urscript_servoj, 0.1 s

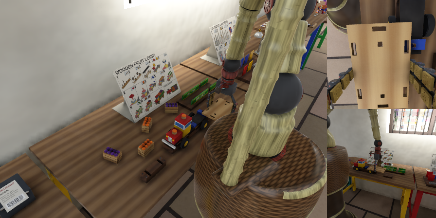R joints 35 25 44 98 0 13 38, 404 -264 93, 0 0 -100, 96 28 0, 115. Torso joints 387. Base. Camera -237 570 871, 64 -46 -62, -55 -83 4
servoj([0.6155, 0.4317, 0.7605, 1.7175, -0.0031, 0.2233, 0.6693])
rq_move(33)
set_torso([0.387])
set_base([0.000, 0.000, 0.0000])

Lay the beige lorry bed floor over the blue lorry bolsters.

servoj([0.5801, 0.4270, 0.7656, 1.7247, -0.0069, 0.2161, 0.7082])
rq_move(52)
set_base([0.000, 0.000, 0.0001])
